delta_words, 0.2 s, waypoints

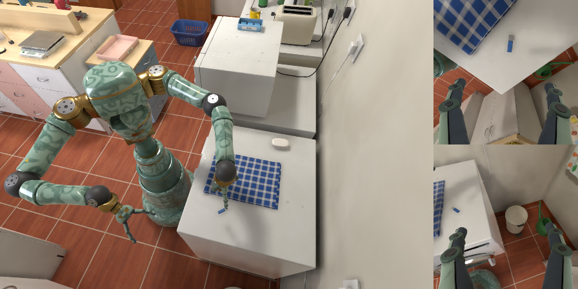R -262 731 176, 69 62 -38, -48 0 -87, 83, tips 0 -50 96, 0 49 97. L -14 767 294, -13 99 -6, 46 1 -89, 83, tips 0 50 96, 0 -49 97. Camera 1784, -3 83 56, 100 3 0

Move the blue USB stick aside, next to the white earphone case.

R down 21i500500500 L down 21
